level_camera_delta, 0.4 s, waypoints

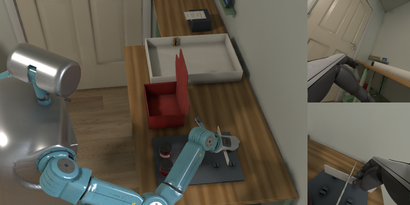R 287 1145 832, 6 94 35, 100 -8 2, 0, tips 15 37 125, 21 50 125, 4 52 125. L -406 1301 1301, 97 21 11, 1 42 -91, 96, tips 15 12 123, 21 -106 124, 4 -106 125. Base. Camera 2049, 1 73 68, 100 -1 0

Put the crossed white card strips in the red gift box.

R388451493500497500501t501514495i499495497m501496497 L500500500 B500500500
